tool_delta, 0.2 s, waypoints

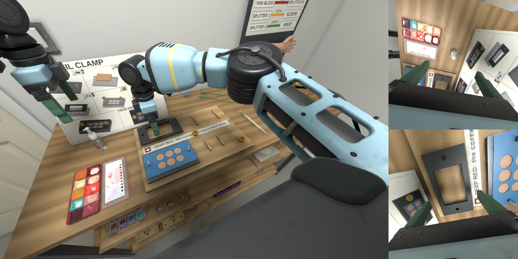R -166 360 383, 1 100 0, 42 -1 -91, 109. L -367 227 312, 0 100 -1, -44 1 90, 110. Base. Head -24 46. Camera 435, 0 72 69, 100 0 0

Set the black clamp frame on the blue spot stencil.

R511500515501501500500 L500499500500499500500 B500500500 E505500
